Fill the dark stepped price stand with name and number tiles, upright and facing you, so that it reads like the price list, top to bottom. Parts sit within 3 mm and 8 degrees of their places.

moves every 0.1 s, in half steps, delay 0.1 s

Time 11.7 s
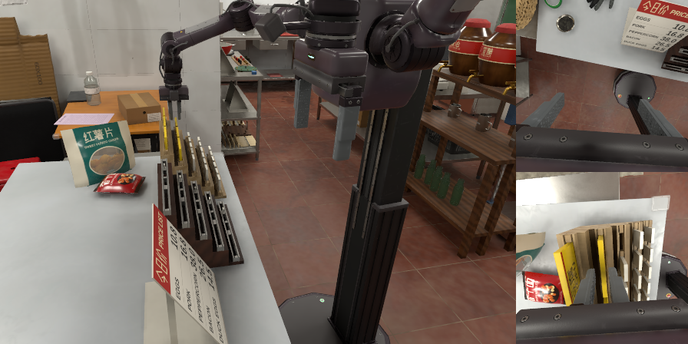C527 R419630622500600500597500524019e488530620 L522550381500600500466500594110e592473414

hold
R504496499
R506494498
hold
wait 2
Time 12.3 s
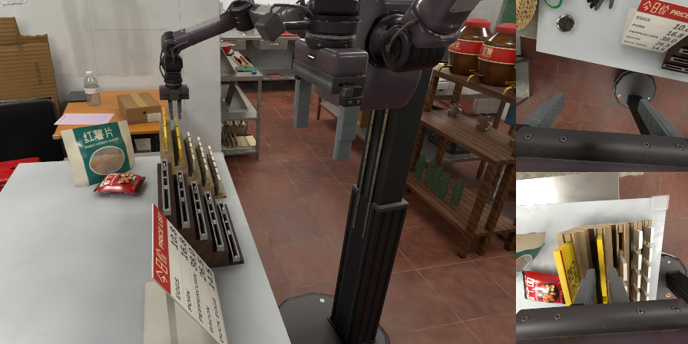C527 R420630622500600500597500524019e488530620 L522550381500600500466500594110e591473414

R503508498
R505518496
R503524498
R502526499
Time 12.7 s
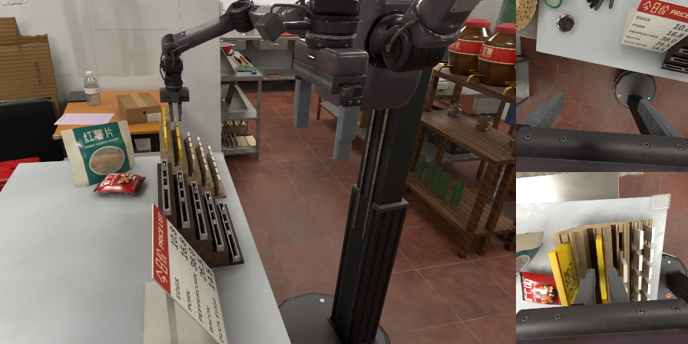C527 R420633621500600500597500524019e488531620 L522550381500600500466500594110e591473414

R503524500
R502516499501500502500
R503506498
hold
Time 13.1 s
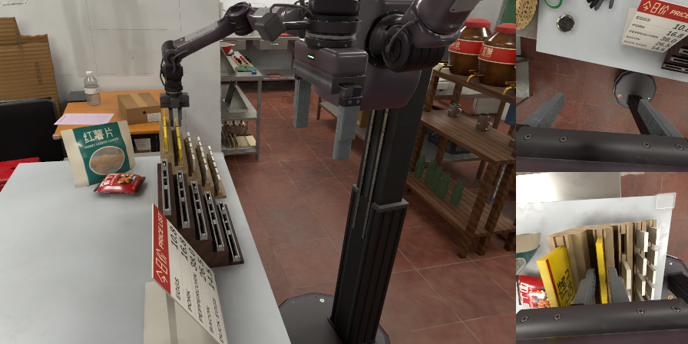C527 R420638621500600500597500524019e487533618 L522550381500600500466500594110e591473414

hold
hold
R503498500500500500481
hold
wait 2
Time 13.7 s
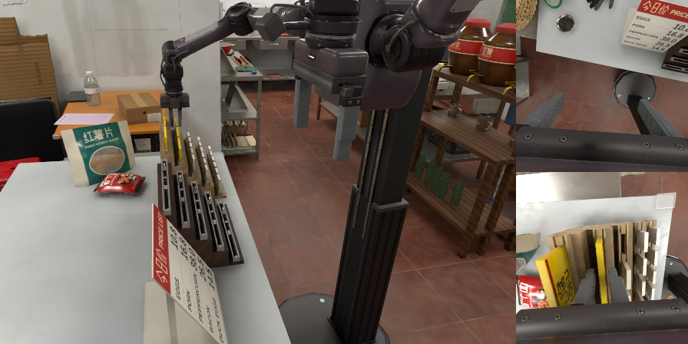C527 R420638621500600500597500524019e487533618 L522550381500600500466500594110e591473414

hold
hold
R503496500
R503486500
R504472499
